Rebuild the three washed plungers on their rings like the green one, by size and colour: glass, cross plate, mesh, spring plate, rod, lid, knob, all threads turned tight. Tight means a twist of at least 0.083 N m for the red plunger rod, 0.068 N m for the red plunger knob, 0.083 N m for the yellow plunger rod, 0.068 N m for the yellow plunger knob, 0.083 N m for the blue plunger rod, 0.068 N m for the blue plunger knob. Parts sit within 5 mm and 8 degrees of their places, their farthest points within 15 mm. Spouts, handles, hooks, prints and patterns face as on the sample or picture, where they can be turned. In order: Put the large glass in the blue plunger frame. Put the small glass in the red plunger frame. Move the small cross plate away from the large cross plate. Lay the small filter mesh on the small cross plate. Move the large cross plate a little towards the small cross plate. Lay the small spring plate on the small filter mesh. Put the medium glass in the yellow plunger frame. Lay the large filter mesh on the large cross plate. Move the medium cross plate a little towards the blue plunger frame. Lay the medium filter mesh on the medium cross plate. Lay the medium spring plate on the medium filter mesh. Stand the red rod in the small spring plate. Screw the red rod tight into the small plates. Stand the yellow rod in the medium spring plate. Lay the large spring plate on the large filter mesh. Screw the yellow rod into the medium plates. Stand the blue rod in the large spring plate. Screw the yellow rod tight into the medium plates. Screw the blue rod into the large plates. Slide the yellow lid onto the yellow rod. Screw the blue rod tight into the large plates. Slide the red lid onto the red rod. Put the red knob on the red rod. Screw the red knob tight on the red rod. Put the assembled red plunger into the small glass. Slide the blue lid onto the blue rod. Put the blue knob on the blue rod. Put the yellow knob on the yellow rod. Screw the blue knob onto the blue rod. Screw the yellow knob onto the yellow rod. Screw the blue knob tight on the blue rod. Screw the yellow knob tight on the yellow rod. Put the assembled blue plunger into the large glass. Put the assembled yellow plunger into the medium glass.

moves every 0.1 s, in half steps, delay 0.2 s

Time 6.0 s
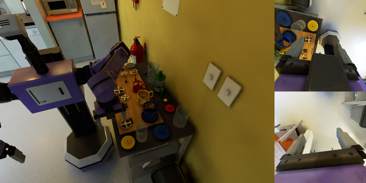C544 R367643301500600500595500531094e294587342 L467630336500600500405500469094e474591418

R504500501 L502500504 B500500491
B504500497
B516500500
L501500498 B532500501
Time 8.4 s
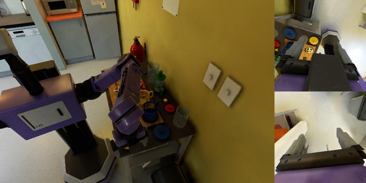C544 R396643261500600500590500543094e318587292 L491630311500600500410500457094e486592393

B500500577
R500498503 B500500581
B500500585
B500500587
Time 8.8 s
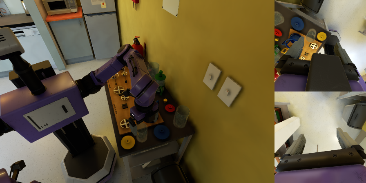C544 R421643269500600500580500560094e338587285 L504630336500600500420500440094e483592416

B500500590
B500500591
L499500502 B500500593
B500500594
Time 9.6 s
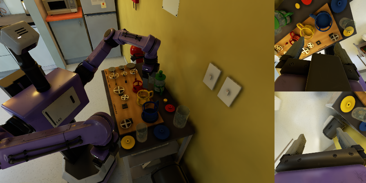C544 R471643310500600500542500591094e391587284 L512630408500600500458500409094e456592469

B500500587
B500500585
B500500581
B500500577
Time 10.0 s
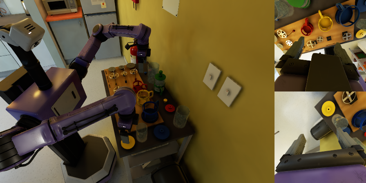C544 R487643338500600500518500598094e416587293 L502630444500600500482500402094e433592488

B500500572
B500500567
B500500561
R500500497 B500500555
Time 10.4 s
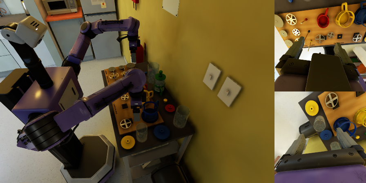C544 R495643365500600500497500600094e435587306 L487630472500600500503500400094e410592500

L501498498 B500500549
B500500543
B500500536
R500500497 L501500498 B500500529
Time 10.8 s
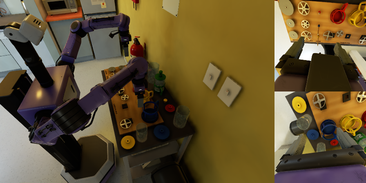C544 R497643385500600500481500598094e447587318 L473630490500600500519500402094e392592506

B500500522
L502500497 B500500514
R500500497 B500500507
B506500502
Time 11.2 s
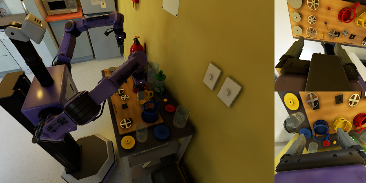C544 R497643397500600500472500596094e453587325 L464630498500600500527500404094e382592507

B517500500
R503500500 B525500499
B521500499
hold
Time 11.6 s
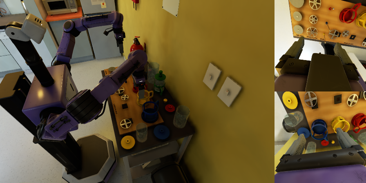C544 R498643398501600500471500596094e456587326 L464629500500600500529500404094e383591508

hold
hold
hold
hold
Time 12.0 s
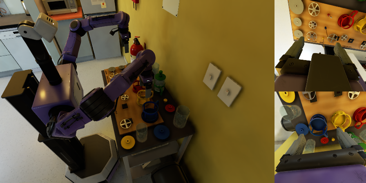C544 R505644400500600500471500596094e461587328 L472630502499600500529500404094e389591510

hold
L503502500
hold
hold
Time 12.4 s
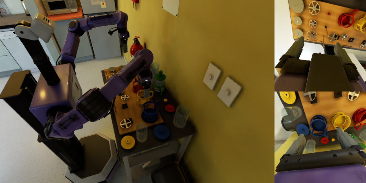C544 R504644400500600500471500596094e461587328 L471630502500600500529500404094e388591510

hold
hold
R499494489500504500500 L510500500501496498460
R491484473500512500500 L517498501501492496460
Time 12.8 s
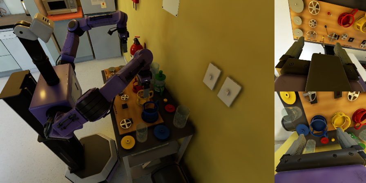C544 R504643400500600500471500596094e461587328 L470629501500600500529500404094e388591510

R482480439500524500500 L536502500503484490460
R475484413500534500500 L554510500506476487470
R469494388500544500500 L570526499508468483500
R466504379500548500500 L580538500509464482500
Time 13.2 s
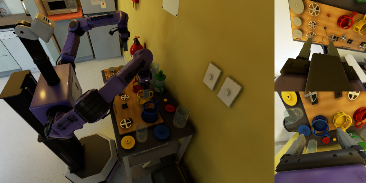C544 R503642397500600500476500597094e460586325 L472630502502600500532500405036e390591509

R464508372499552502500 L583546502511462480500e544506487
R463512370499552502500 L584550503511460480500e548508485
R463510370499552502500e451548384 L583552505511460480500e551508482
R461512372499552502500e458576382 L584554503512460482500e554506474
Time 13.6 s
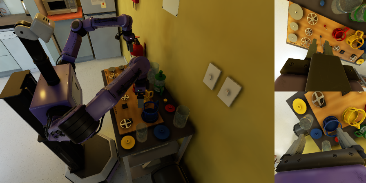C544 R498641378501600501501499600094e453587307 L484634502510599506549501413024e396591506

R465512374499550502500e466598389 L584552503515460481500e557506467
R467512381499548502500e471608402 L584552503515460481500
R474510405499538502500e476594427 L583552505517462482500
R480506433499528502500e483572451 L582554506517462482500
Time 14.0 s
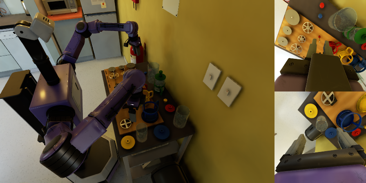C544 R493643358501600501529499596094e446597288 L497643503517597516567501425024e405592503

R487504462499516502500e492542475 L578560508517464485500
L572562506516464487500
L557556505513472490500
L542544502511480493500
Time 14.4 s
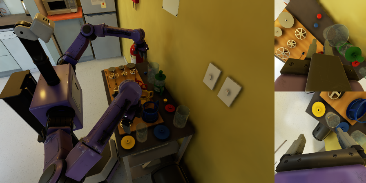C544 R489644345500600501546499589094e443610278 L510651504520594528581500441024e416594495

L522526502
L510514500
L502504501501498498500
hold
